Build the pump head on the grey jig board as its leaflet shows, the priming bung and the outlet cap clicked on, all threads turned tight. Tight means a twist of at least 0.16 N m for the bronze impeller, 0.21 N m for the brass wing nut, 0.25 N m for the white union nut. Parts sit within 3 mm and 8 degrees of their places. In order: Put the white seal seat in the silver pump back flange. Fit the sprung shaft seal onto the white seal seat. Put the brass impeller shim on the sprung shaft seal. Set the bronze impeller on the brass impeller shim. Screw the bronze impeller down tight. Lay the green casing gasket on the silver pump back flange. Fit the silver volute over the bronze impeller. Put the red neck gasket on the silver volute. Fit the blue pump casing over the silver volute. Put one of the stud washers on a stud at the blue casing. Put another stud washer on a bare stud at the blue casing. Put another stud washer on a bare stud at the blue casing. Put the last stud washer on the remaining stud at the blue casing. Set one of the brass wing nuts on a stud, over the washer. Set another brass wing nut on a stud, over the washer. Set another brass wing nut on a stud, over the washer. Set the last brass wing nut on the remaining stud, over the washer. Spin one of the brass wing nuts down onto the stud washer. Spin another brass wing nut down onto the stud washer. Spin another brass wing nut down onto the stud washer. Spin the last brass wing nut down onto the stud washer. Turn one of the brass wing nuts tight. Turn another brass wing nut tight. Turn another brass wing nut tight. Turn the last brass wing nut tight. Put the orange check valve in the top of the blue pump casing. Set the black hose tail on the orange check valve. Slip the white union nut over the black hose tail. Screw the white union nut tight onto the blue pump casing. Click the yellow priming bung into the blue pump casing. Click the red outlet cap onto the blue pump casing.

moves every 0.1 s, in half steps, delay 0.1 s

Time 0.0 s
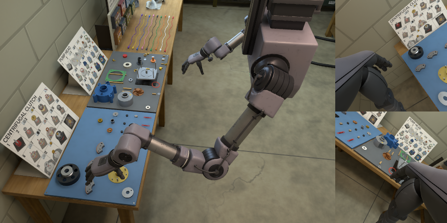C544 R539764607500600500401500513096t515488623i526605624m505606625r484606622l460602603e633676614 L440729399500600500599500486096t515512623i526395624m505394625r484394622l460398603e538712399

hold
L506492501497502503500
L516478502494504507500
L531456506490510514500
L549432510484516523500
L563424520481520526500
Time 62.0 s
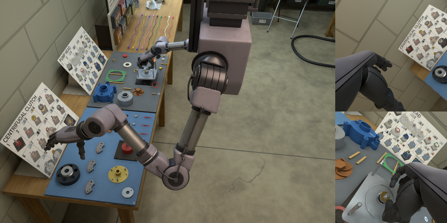C544 R463780640499600501401498514016t516524608i523568609m505544574r489540566l473538559e557708604 L407705411471594484591521463096t515512623i526395624m505394625r484394622l460398603e504713390

R500444498
R500464498
R500484500
hold
hold
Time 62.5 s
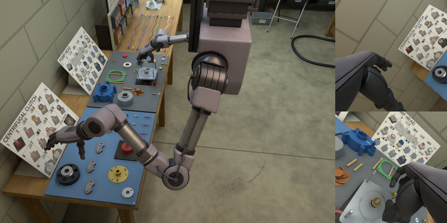C544 R463769640499600501401498514016t516524608i523568609m505543574r489540566l473538560e562699611 L407705411471594484591521463096t515512623i526395624m505394625r484394622l460398603e504713390

Rt500500501
Rt499498504i500503505
Rt499490512i501514514
Rt499477515i502527515
Rt500471511i502530508
Rt501475503i502518502
Ri501508499
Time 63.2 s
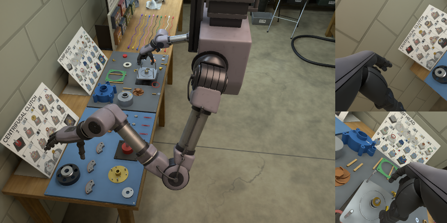C544 R463770640499600501401498514053t514502625i525597626m505543574r489540566l473538560e562699611 L407705411471594484591521463096t515512623i526395624m505394625r484394622l460398603e504713390

hold
hold
R500484498t500501500i500498500
R499470496t500505501i500494501
R492464483500496500500t499508501i499492501
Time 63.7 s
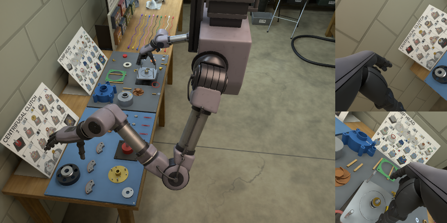C544 R463768640498600500401498514069t515489623i526603625m505543574r489540566l473538560e563698612 L407705411471594484591521463096t515512623i526395624m505394625r484394622l460398603e504713390

R485470461500492500500t499509501i499491500
R476494434498488500500t500510500i499490500
R469518413499486498500t500510500i499490500
R465530404500484498500t500511500i499490500
R465536404500484500500t500511500i499490500
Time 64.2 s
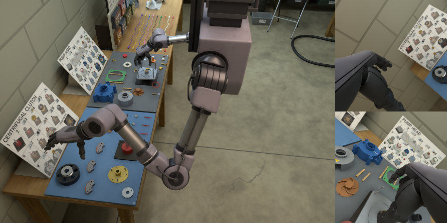C544 R459765627499600500400499506047t515503624i524588626m505543574r489540566l473538560e561703608 L407705411471594484591521463096t515512623i526395624m505394625r484394622l460398603e504713390

R469538413498486500500t500511500i499490500
R473542427499488498500t500510500i499490500
R482550450500490500500t500508500i500495500
R490554473t500499499i500496499
R498540493t501511497i499484496m500500498r500500498l500500498
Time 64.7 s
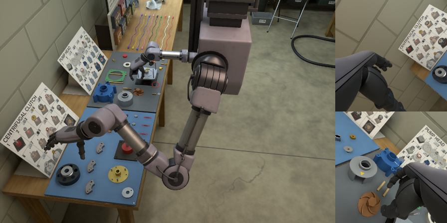C544 R451776606500600500400500493024t515519625i523573626m505543574r489540566l473538560e553721587 L407705411471594484591521463096t515512623i526395624m505394625r484394622l460398603e504713390

R499528498t500501500i500499500m500500501r500500501l500499500
R500514500t500503500i500499500m500500501r500500501
Rt500497502i501508502m500500501l500500501
Rt500499501
hold
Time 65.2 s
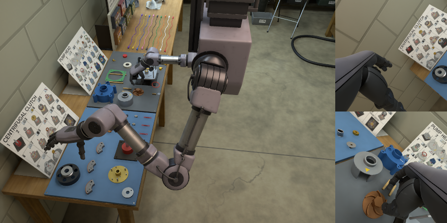C544 R450783605500600500400500493018t515522624i522568625m505543575r489540566l473537559e551723583 L407705411471594484591521463096t515512623i526395624m505394625r484394622l460398603e504713390

R500502500
R500516500
R500534500
R500550498
R500554498
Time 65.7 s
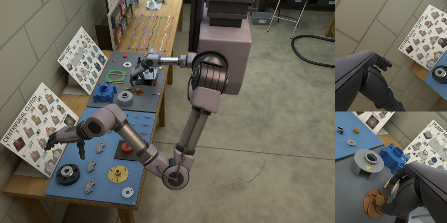C544 R450786605500600500400500493021t515521625i523572626m505543574r489540566l473538560e550723582 L407705411471594484591521463096t515512623i526395624m505394625r484394622l460398603e504713390

R500542500
R500524500
R500510500
hold
hold
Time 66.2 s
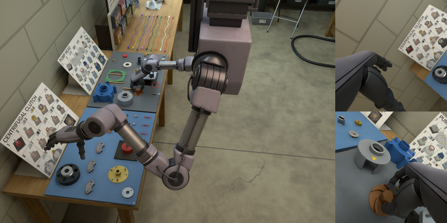C544 R450796604500600500400500493021t515521625i523572626m505543574r489540566l473538560e547725579 L407705411471594484591521463096t515512623i526395624m505394625r484394622l460398603e504713390

Rt500504500i500497500
Rt500507500i500494500
hold
Rt500506500i500494500
Rt500500499i500494500
Ri500494500
